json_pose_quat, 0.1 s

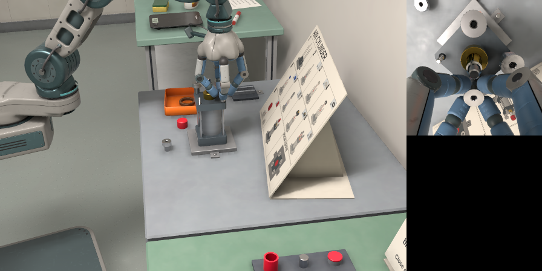R 577 -338 165, 0 -1 -100, 97 -25 0, 19, tips 0 -19 156, 18 0 157, 0 20 157, -20 0 156. Base. Camera 98 -1490 767, 30 81 -51, 93 -37 -4
{"arm": {"position": [0.577, -0.338, 0.165], "rotation": [0.003, 0.790, 0.613, 0.000], "gripper": 0.019, "thumb": [0.000, -0.019, 0.156], "index": [0.018, 0.000, 0.157], "middle": [0.000, 0.020, 0.157], "ring": [-0.020, 0.000, 0.156]}, "base": [0.000, 0.000, 0.000]}

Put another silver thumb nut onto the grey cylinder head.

{"arm": {"position": [0.577, -0.337, 0.164], "rotation": [0.002, 0.790, 0.613, 0.000], "gripper": 0.026, "thumb": [0.000, -0.024, 0.156], "index": [0.023, 0.000, 0.157], "middle": [0.000, 0.024, 0.157], "ring": [-0.024, 0.000, 0.156]}}
